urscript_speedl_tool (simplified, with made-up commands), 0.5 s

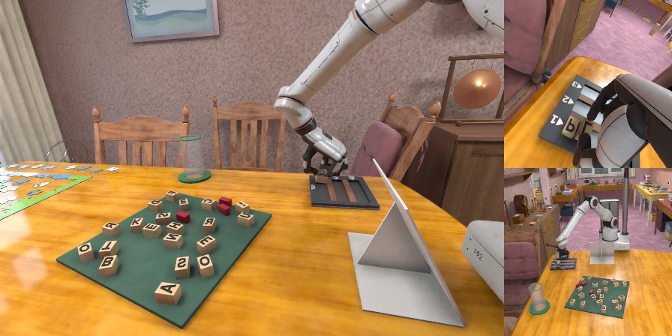R 233 334 793, -5 98 21, 98 10 -19, 16, tips 25 40 155, 25 91 157, 9 64 89, -14 61 80, -31 60 72. Base. Camera 376, -1 35 94, 100 4 0

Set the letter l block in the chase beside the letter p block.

speedl(in_tool([-0.001, 0.000, 0.008, 0.00, 0.00, 0.00]), a=5)
rq_move(254)
set_thumb([0.000, 0.000, 0.000])
set_index([0.000, 0.000, 0.000])
set_middle([0.000, 0.000, 0.000])
set_ring([0.000, 0.000, 0.000])
set_little([0.000, 0.000, 0.000])
set_base([0.000, 0.000, 0.000])
